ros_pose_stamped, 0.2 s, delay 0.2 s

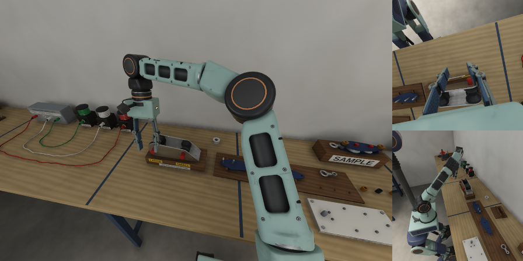R 362 412 210, -27 -2 -96, -4 100 -1, 55. Base. Camera 4 152 616, 76 15 -64, 20 -98 0
pose: {position: {x: 0.3622, y: 0.4122, z: 0.2103}, orientation: {x: 0.017, y: -0.991, z: 0.009, w: 0.134}}
gripper: {position: 0.0548}
base: {forward: 0.0000, left: 0.0000, turn_left: 0.000}

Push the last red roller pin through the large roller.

pose: {position: {x: 0.3595, y: 0.4107, z: 0.2133}, orientation: {x: 0.017, y: -0.990, z: 0.010, w: 0.136}}
gripper: {position: 0.0601}
base: {forward: 0.0001, left: 0.0000, turn_left: 0.000}
